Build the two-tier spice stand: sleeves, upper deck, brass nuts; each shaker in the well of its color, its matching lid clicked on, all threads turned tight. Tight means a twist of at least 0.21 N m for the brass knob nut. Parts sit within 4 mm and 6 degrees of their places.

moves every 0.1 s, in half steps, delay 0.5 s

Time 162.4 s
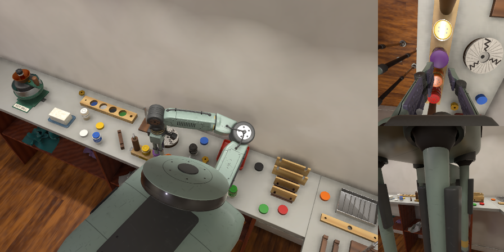C553 R466823465500600500529500596030e552777451

R607484463501488498500e571490388
R609490459498488499500e566490376
R606494456498488499500e555490371
R604494450498488499533e545494365
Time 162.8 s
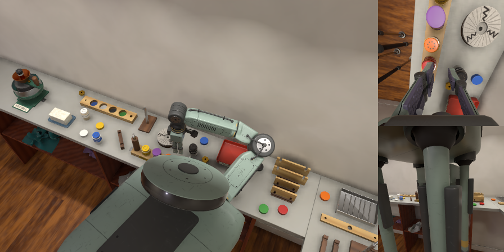C553 R492816461499600500521500598030e575779432

R602496447498486499500e534498360
R600500446498486499500e523506363
R599500443499488497500e510502359
R601502440499488497500e493492348
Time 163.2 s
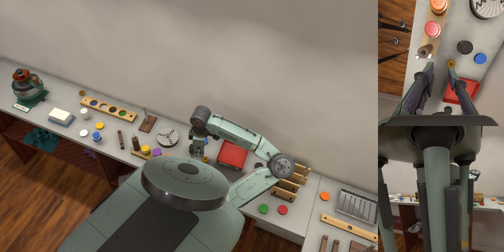C553 R512814454499600501514500599030e586778414

R598502440498488499500e479488354
R596504439498488499500e472498366
R596506439500488500500e460498372
R597508438501488498500e454500384
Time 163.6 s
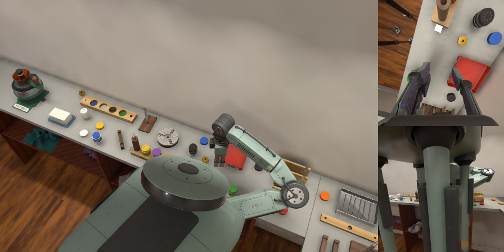C553 R533813443499600500504500600049e594778385

R598510436499488497500e450500396
R595512439498488499500e451500412
R595520439498488499500e450502422
R595526439499490497500e450498431
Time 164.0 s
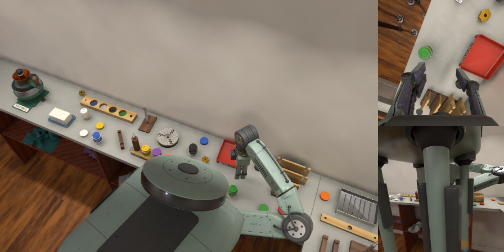C553 R554814430499600500495500600063e591778354

R592534439499492497500e461514444
R587544444499492497500e475528458
R579562451500494500500e475520465
R567574458500496500500e481520472
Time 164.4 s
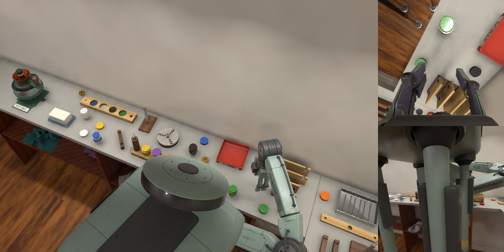C553 R577817415499600500485500599063e579779327

R546578472499498497500e490528479
R524572488e499532488
R508544497
hold
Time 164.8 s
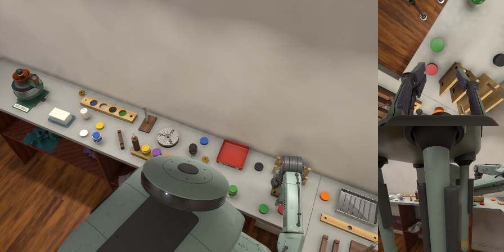C553 R593824404499600500480500598063e573782319

hold
hold
R499512502
R498524504
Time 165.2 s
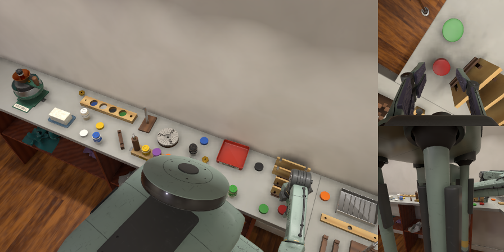C553 R601840399499600500479500598063e570788314

R498526504
R499520502500500500482
R500514500
R500508500
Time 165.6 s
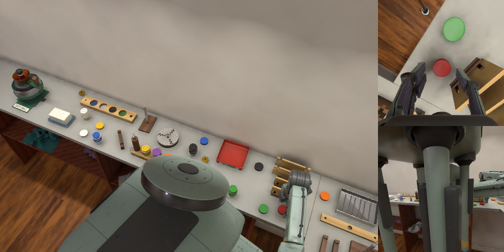C553 R601841399500600500479500598063e571789314

hold
hold
R500500500500500500492
hold
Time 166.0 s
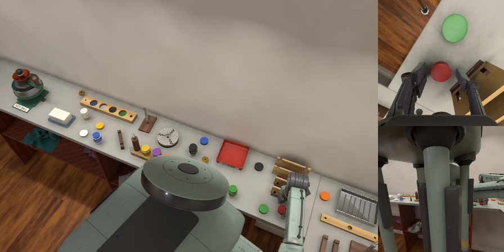C553 R601845399500600500479500598056e571791314

hold
hold
R500500500500500500494
hold
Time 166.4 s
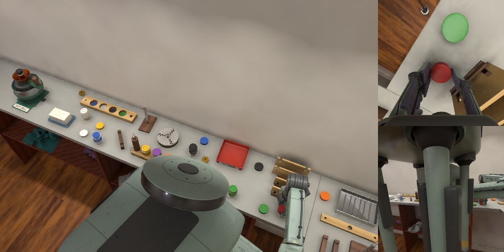C553 R601846399500600500479500598044e571792314

hold
R484474510
R465448520e501464512
R441438535e504452518
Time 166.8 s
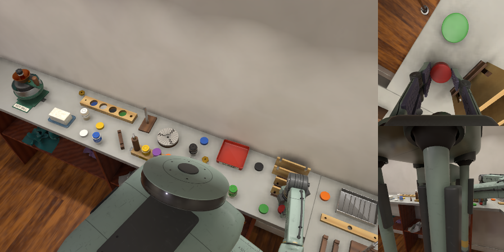C553 R601846399500600500479500598041e571792314

R423440546500502500500e509452527
R413448552e514454534
R410454553501504503500e516454540
R409458554501504503500e516450547
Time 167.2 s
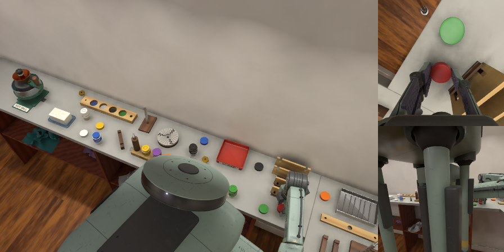C553 R599842400500600500479500598041e571791314

R408462556501504503500e520454553
R404462556e537476568
R405464554501504503500e549496579
R405464554501504503500e549494593
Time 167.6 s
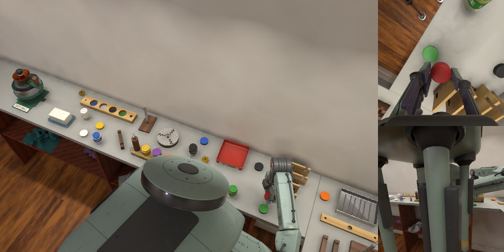C553 R580829411501600500481500598041e574778322

R405464554501504503500e543488603
R404466552500504500500e536484613
R399466552500504500500e530482621
R400466550501504503500e521486630
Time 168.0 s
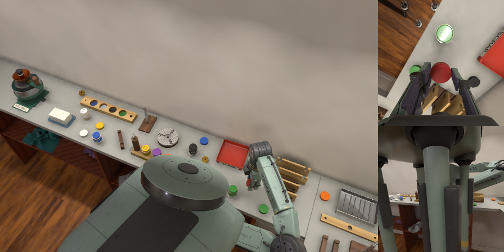C553 R563822421501600500482500598041e578771331

R400466545501504503500e514496638
R397466543501504503500e503496648
R395468543e484488645
R398468537500504500500e472490641
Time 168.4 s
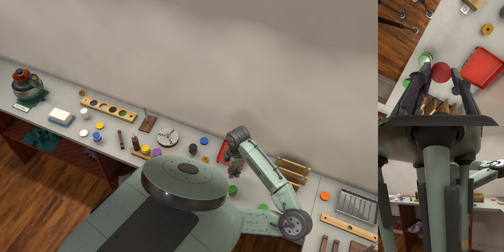C553 R539813434501600500486500599041e588767359

R392472534e459500650
R390482534502504501500e448500640
R398496533e441502623
R414516528e448504592
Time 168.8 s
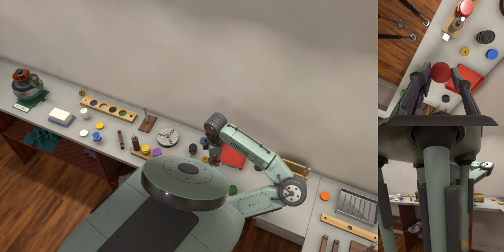C553 R521807442500600500488500599041e589766382

R434540522e461522575
R465570511e487548556
R485590503e506554537
R495594502e511544517
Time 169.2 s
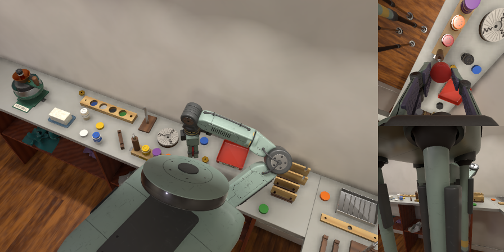C553 R498802449501600500491500600041e580764412

R500576500e510532507
R503546499e508520502
hold
R500500500
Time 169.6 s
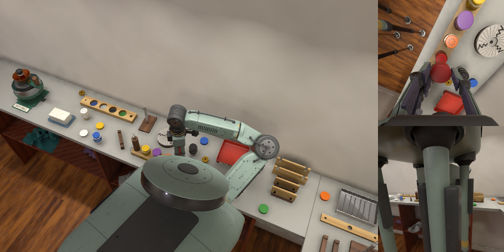C553 R486816453501600500491500600041e572771431

hold
hold
hold
R500506500
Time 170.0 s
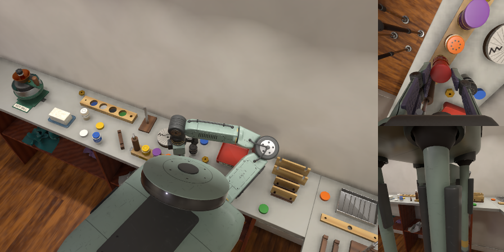C553 R486826453500600500491500600041e573775432

R498514499
R498520499
R499518502
R499514502
R500510500
hold
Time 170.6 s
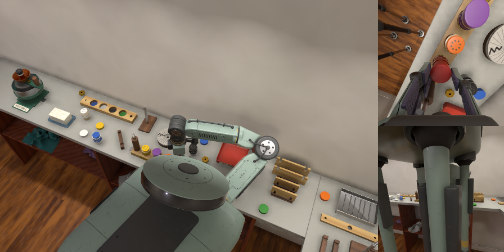C553 R486826453500600500491500600041e573775432

hold
hold
R500502500500500500513
hold
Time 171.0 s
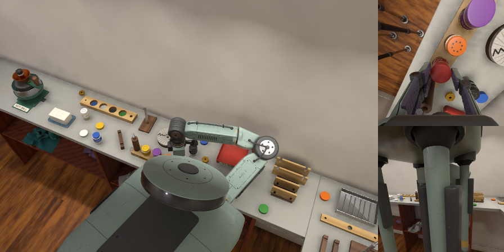C553 R486830453500600500491500600041e573777433

hold
hold
hold
hold
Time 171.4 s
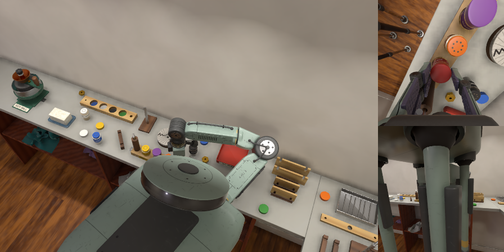C553 R486830453500600500491500600041e574777433

R500492500
R500476500
R500470500500500500472
R500480500
hold
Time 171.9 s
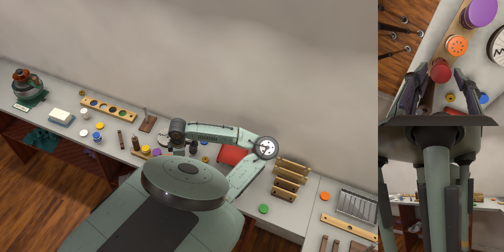C553 R486831453500600500491500600054e574777433

R502502501
R500508500
R500518500e503502499
R500524500e503504499
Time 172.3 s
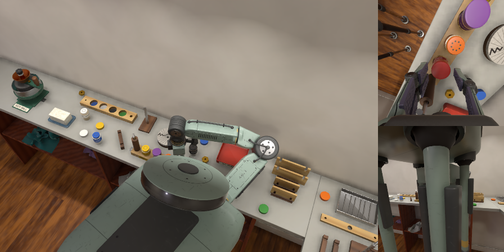C553 R486826453500600501491499600051e573776433

R500524500
R500526500
hold
hold
